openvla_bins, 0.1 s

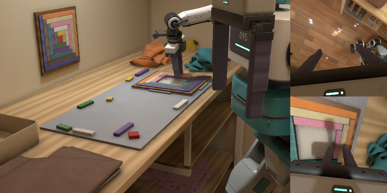R 154 -107 1716, 15 82 55, 43 -56 71, 30. L 149 -2 619, 2 94 33, -19 -32 93, 128. Base. Camera 507, -2 -94 -33

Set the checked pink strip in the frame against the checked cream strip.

127 127 125 128 128 128 59 128 128 128 128 128 128 255 128 128 128
